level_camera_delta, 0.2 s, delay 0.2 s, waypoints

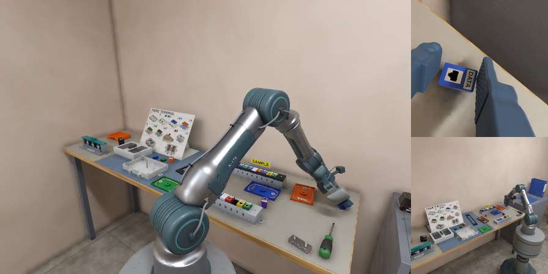R 583 559 796, 69 71 -11, -17 1 -99, 44. Base. Camera 597, 0 32 95, 100 0 0

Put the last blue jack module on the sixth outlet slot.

R500500502500499500460 B500500500
